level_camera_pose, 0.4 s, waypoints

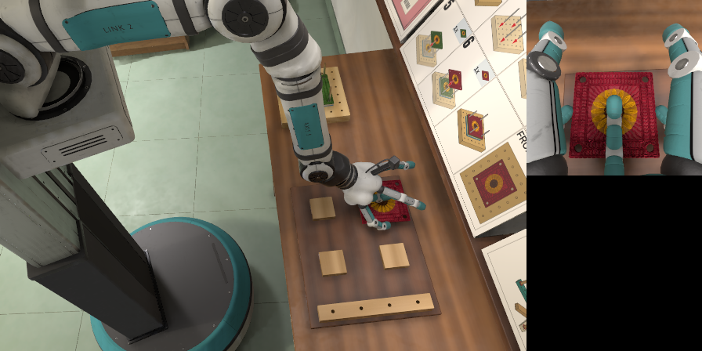R 239 911 491, 71 71 3, -55 57 -61, 93, tips 0 -93 146, 86 -28 147, 39 53 146, 3 -4 135, -62 -21 146. Camera 1755, -5 85 53, 100 6 0
R560728373571571503445557439093t500500500i500500500m500500500r500500500l500500500

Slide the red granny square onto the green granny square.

R560728373571571503445557439078t500499500i499500500m487486499l517510499
